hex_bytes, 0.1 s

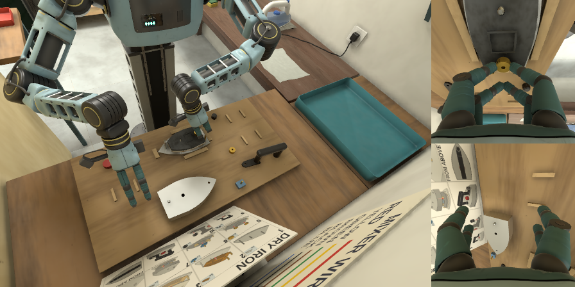R -151 573 224, 19 90 -39, -46 43 78, 112, tips 19 -64 131, 19 64 131, -19 64 131, -19 -64 131. L 28 637 474, 27 96 11, -45 3 89, 16, tips 19 16 131, 19 -16 131, -19 -5 127, -19 7 128. Base. Camera 1507, 11 83 54, 99 -13 0

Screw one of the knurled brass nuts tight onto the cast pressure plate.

80080080080080080000C8008008008008008008008008008008008007FF7E48018BC811A70FC2800800800800800800800800800800800800800800800
